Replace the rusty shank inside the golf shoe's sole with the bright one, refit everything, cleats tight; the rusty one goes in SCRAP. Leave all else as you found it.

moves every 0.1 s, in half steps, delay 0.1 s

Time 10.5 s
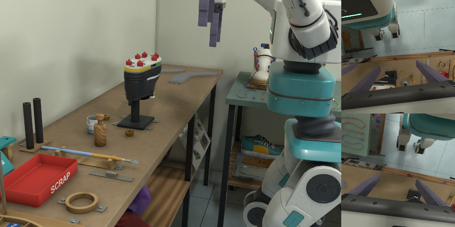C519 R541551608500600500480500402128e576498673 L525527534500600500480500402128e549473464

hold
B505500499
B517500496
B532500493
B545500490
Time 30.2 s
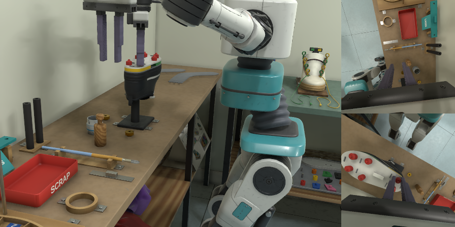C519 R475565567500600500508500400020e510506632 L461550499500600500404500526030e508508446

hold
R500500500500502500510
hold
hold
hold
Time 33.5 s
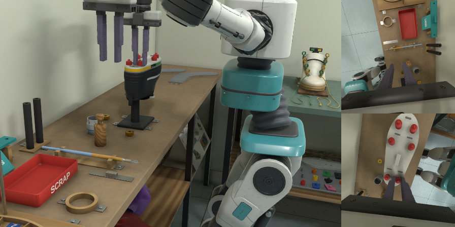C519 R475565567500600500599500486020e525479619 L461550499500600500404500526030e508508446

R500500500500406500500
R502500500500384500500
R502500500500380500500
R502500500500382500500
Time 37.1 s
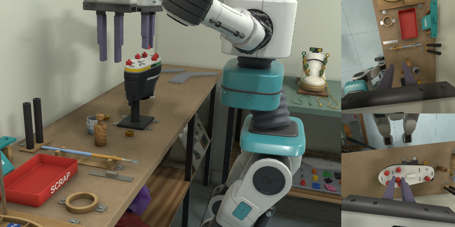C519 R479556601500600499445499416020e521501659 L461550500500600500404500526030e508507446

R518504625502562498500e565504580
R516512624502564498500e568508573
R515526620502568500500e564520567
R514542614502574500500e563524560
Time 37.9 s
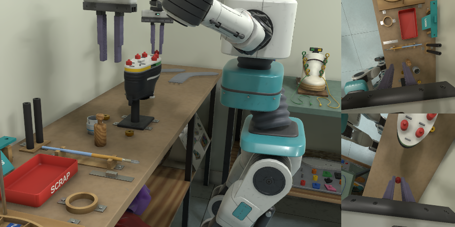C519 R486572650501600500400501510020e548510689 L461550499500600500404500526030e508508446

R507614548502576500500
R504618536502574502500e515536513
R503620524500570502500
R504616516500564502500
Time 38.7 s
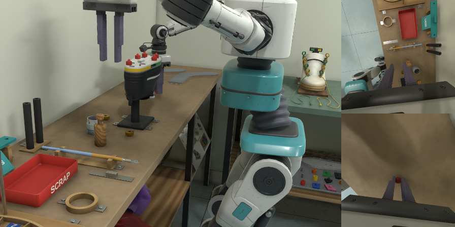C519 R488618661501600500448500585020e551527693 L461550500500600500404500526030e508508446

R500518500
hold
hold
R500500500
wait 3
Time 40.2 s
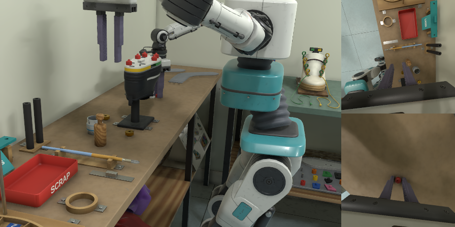C519 R487621661500600500449500586030e551529693 L461550500500600500404500526030e508508446

R500462500500502500500
R500434498500514500500
R499412496500530500500
R498390490500546500500
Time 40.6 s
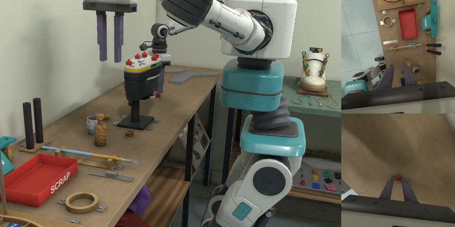C519 R488613661500600500453500588030e552526694 L461550500500600500404500526030e508508446

R496376482500554498500e499450494
R493372469500560498500e487446487
R488376458502564498500e477444479
R485386442502568498500
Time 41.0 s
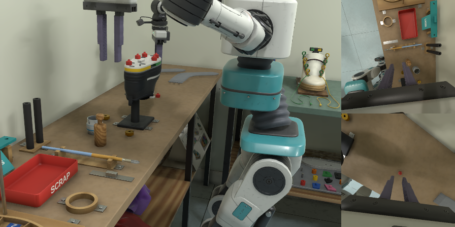C519 R487587657500600500490500599030e553516693 L461550500500600500404500526030e508508446

R481396426500570500500
R479412408500572500500
R476430395500570500500
R472452383500566500500e436448426
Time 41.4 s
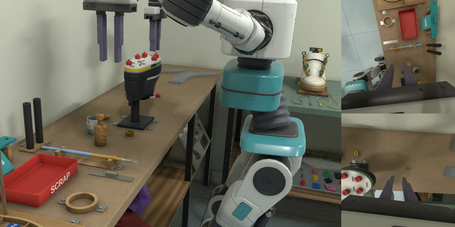C519 R483564641500600500541500591030e544504684 L461550500500600500404500526030e508508446

R470472376500562500500e436454416
R469486372500558500500
R467496372498554500500
R469500372498552500500
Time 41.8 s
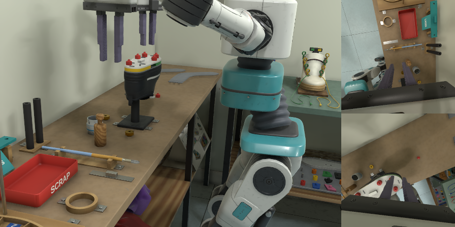C519 R476556614500600501578499563030e530495666 L461550499500600500404500526030e508508446

R469504372500552500500
R469504372500552502500
R469506374498552502500
R475510397498546502500
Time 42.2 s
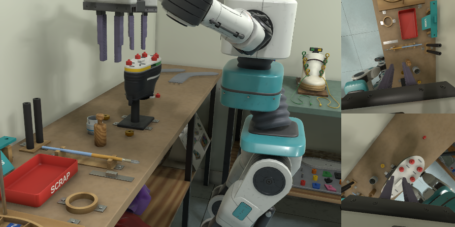C519 R470557586501600501596499528030e518492642 L461550499500600500404500526030e508508446

R481514426498534502500
R489510461498520502500
R497504486
hold
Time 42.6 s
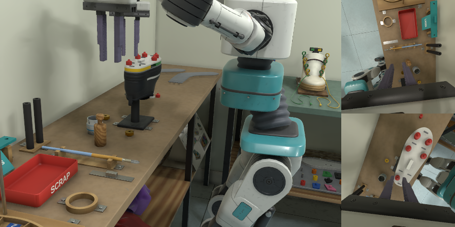C519 R466559569500600500600500502030e515494626 L461550499500600500404500526030e508508446

hold
R498526502
R497548503500500500470
R496538501
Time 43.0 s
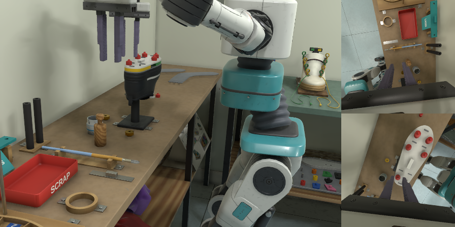C519 R466561569500600500600500502030e514495626 L461550499500600500404500526030e508508446

hold
hold
R500500498500492500500
R500500498500450500500
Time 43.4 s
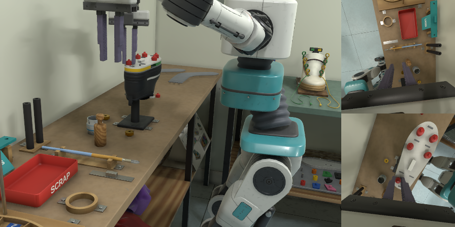C519 R465566569500600500600500501020e513497627 L461550500500600500404500526030e508508446

R500500498500404500500
R500500498500384500500
R500500500500380500500
R502500500500380500500
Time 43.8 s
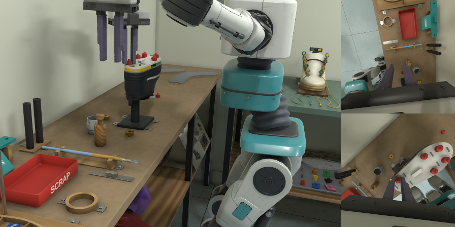C519 R465566569500600500583500557020e512499627 L461550500500600500404500526030e508508446

R502500500500380498500
R502500500500380498500
R502500500500380500500
R502500502500382500500
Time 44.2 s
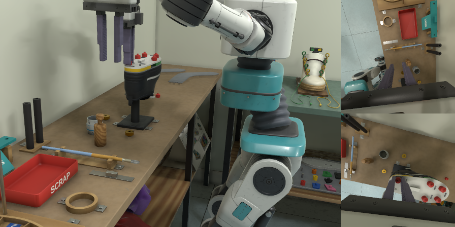C519 R465566569500600500507500600020e511503628 L461550499500600500404500526030e508508446

R502500502502382500500
R502500502502380500500
R502500502502380500500
R503500503502380500500
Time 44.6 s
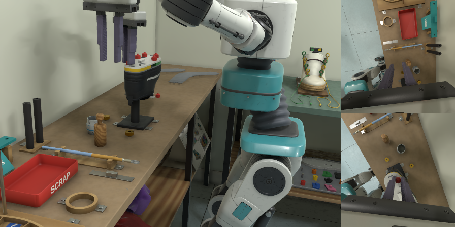C519 R465566569499600500426500568020e510506629 L461550499500600500404500526030e508508446

R501500504502380500500
R501500504502382500500
R501500504502382500500
R499500504502380500500
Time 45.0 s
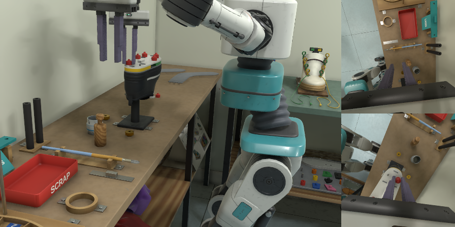C519 R465566569500600500401500484020e509509629 L461550499500600500404500526030e508508446

R498500502502380500500
R498500502502382500500
R498500502502382500500
R498500502500380500500
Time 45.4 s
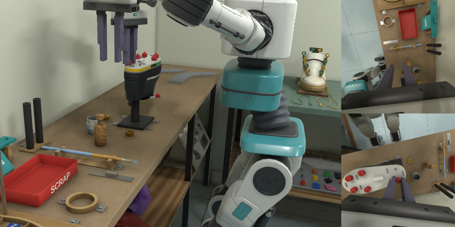C519 R466565569500600500451500413020e509511629 L461550500500600500404500526030e508508446

R498500502500388500510
R498500500500430500500
hold
hold
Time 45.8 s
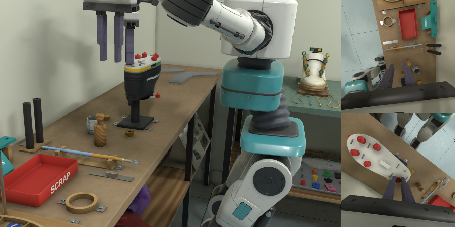C519 R466565569500600500523500403020e508512629 L461550499500600500404500526030e508508446

hold
R500500500500500500500
R500500500500508500500
R500500500500550500500
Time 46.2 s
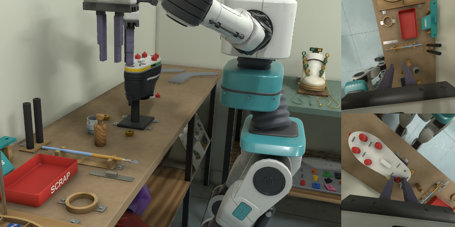C519 R465566569500600500524500403030e508512629 L461550500500600500404500526030e508508446

R500500500500594500500e502486498
R500500500500616500500
R500500500500620500500
R500500500500620500500
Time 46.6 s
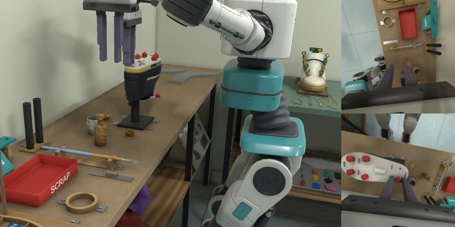C519 R465565569500600500466500406030e509510629 L461550499500600500404500526030e508508446

R500500500500620500500
R500500500500618500500
R500500500500618500500
R500500500500620500500
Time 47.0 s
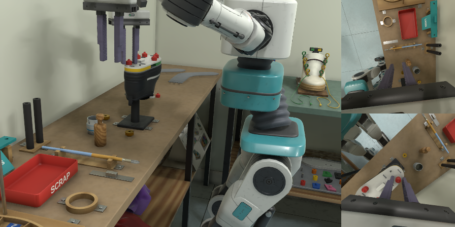C519 R465566569500600500405500468030e509509629 L461550499500600500404500526030e508508446

R500500500500620500500
R500500500500620502500
R500500500500620502500
R500500500500618500500
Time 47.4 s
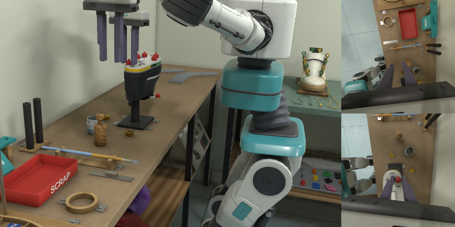C519 R465566569500600500416500554030e510506629 L461550500500600500404500526030e508508446

R500498500500618500500
R500500500500620500500
R500500500500620500500e508480498
R500500500500620500500
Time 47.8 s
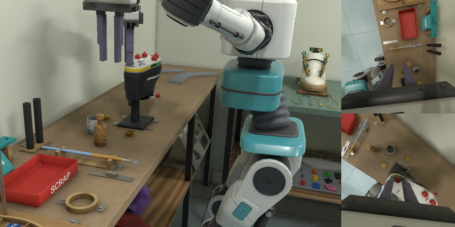C519 R465566569500600500490500599030e511504628 L461550500500600500404500526030e508508446

R500500500500618502500
R500500500500618502500
R500500500500620500500
R500500500500620500500
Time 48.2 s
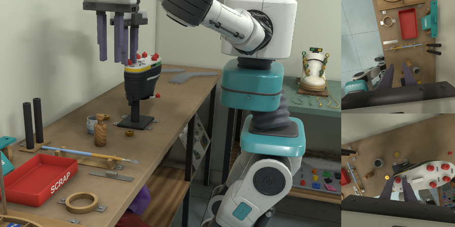C519 R465566569499600500571500570030e512500628 L461550499500600500404500526030e508508446

R500500500500610500500
R500500500500568500500
R500500500500526500500
hold
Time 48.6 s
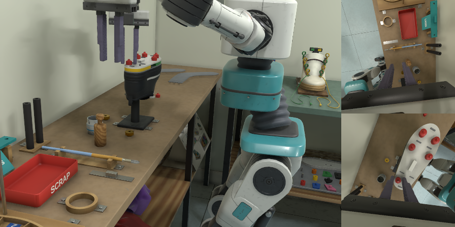C519 R465566569500600500600500504030e513497627 L461550499500600500404500526030e508508446

hold
R500500500500498500471
hold
hold
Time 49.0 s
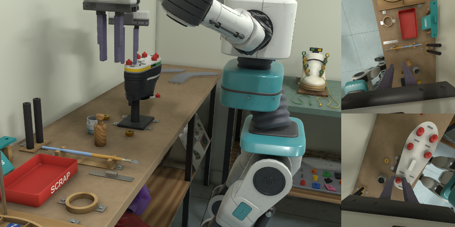C519 R465566569500600500600500501030e514497627 L461550500500600500404500526030e508508446

hold
hold
hold
R500500500500492500500
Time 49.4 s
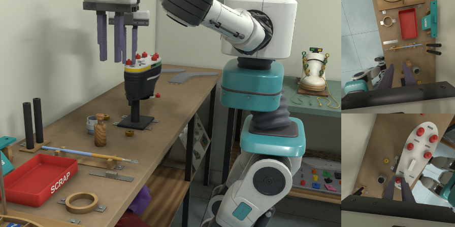C519 R465566569500600500600500502020e514497627 L461550500500600500404500526030e508508446

R500500498500450500500
R500500498500406500500
R500500500500386500500
R500500500500380500500
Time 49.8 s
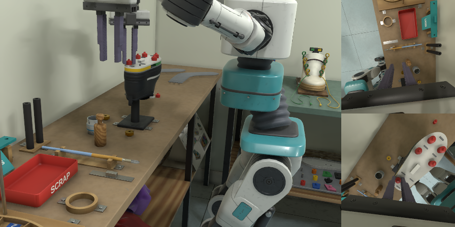C519 R465566569500600501593500537020e513498627 L461550500500600500404500526030e508508446

R502500500500380500500
R502500500500380498500
R502500500500380498500
R502500500500382498500
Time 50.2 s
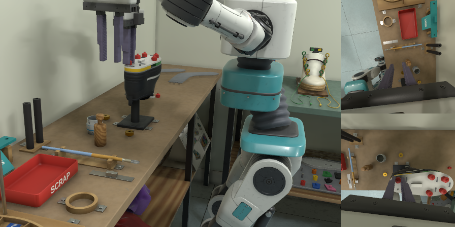C519 R465565569499600500529500596020e511502628 L461550499500600500404500526030e508508446

R502500502500382498500
R502500502500380500500
R502500502500380500500
R502500502502380500500
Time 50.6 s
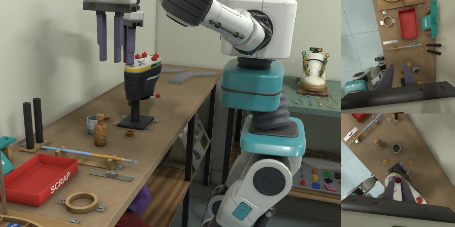C519 R465565569499600500443500582020e510505629 L461550499500600500404500526030e508508446

R500500502502380500500
R500500502502382500500
R501500504502382500500
R501500504502380500500
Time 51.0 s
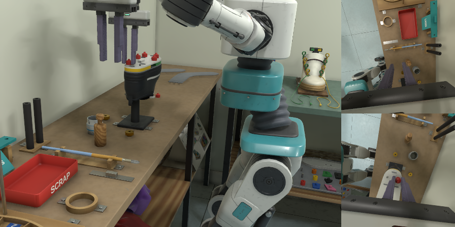C519 R465565569500600500400500507020e509508629 L461550499500600500404500526030e508508446

R500500502502380500500
R498500502502382500500
R498500502500382500500
R498500502500380500500
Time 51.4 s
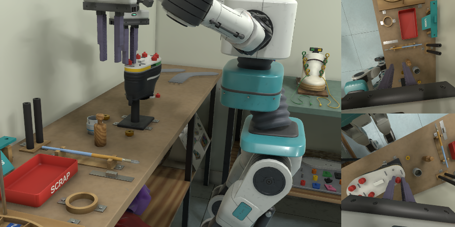C519 R465565569500600500432500426020e509510629 L461550500500600500404500526030e508508446

R498500502502380500500
R498500500502390500510
R498500500500430500509
hold
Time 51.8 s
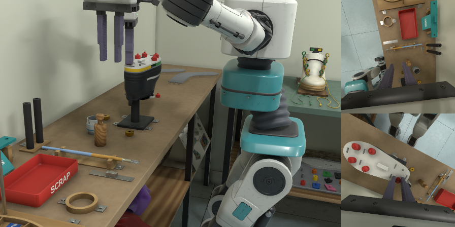C519 R466565569500600500513500401020e508512629 L461550500500600500404500526030e508508446

hold
hold
hold
R500498500500508500500
